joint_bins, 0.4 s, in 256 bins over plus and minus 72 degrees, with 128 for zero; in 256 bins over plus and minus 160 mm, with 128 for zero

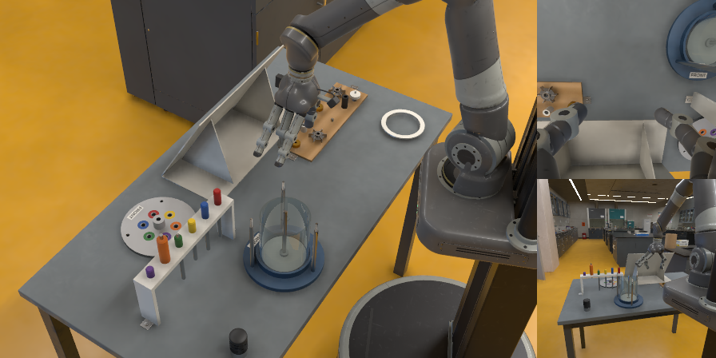R joints 27 12 12 122 -13 53 -98, 476 -106 205, 2 6 -100, 38 92 6, 86, tips 0 -63 176, 30 125 157, 0 47 178, -30 125 157. Torso joints 750. Base. Camera 291 1197 1431, 13 -67 -73, -98 -19 0

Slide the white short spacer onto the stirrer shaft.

141 143 119 115 128 126 118 91 128 136 128 128 128 128 128 116 128 128 128 128 128 128 128 128
